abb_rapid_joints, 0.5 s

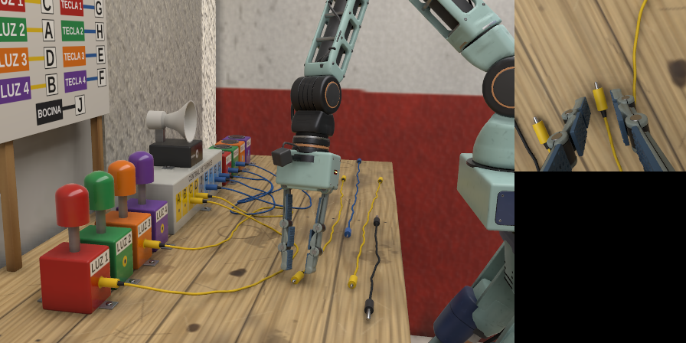R joints 23 40 46 128 -46 20 -17, 403 182 838, 6 25 -97, 96 -28 -2, 30. Torso joints 350. Base. Camera 348 1149 1205, 13 -97 -22, -99 -14 1
MoveAbsJ [22.8,40.4,46.4,127.7,-45.9,20.4,-16.7], vmax, fine, tool0;
g_MoveTo 30.0;
Set_torso [349.9];
Set_base [0.0,0.0,0.0];

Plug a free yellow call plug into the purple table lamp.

MoveAbsJ [20.2,41.1,43.2,127.7,-47.6,18.2,-15.0], vmax, fine, tool0;
Set_base [0.2,0.0,0.0];
